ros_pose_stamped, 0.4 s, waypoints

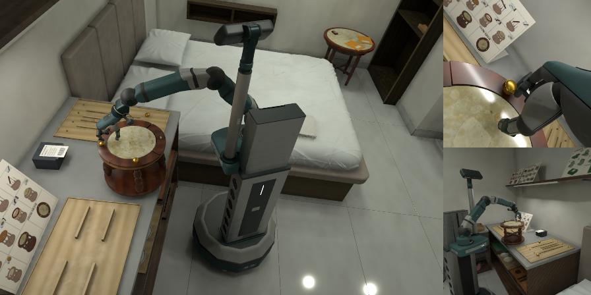R 117 692 1041, 0 -2 -100, 10 99 -2, 30, tips 15 14 124, 15 75 125, 7 44 74. Base. Camera -960 662 2048, 64 -31 -71, -34 -93 11
pose: {position: {x: 0.1168, y: 0.6917, z: 1.0411}, orientation: {x: -0.052, y: -0.999, z: 0.008, w: 0.001}}
gripper: {position: 0.0301}
thumb: {thumb_x: 0.0152, thumb_y: 0.0144, thumb_z: 0.1241}
index: {index_x: 0.0147, index_y: 0.0751, index_z: 0.1251}
middle: {middle_x: 0.0067, middle_y: 0.0438, middle_z: 0.0738}
base: {forward: 0.0000, left: 0.0000, turn_left: 0.000}

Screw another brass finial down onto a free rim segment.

pose: {position: {x: 0.1112, y: 0.6810, z: 1.0410}, orientation: {x: -0.049, y: -0.999, z: 0.009, w: 0.001}}
gripper: {position: 0.0296}
thumb: {thumb_x: 0.0152, thumb_y: 0.0143, thumb_z: 0.1241}
index: {index_x: 0.0167, index_y: 0.0746, index_z: 0.1250}
middle: {middle_x: 0.0066, middle_y: 0.0438, middle_z: 0.0739}
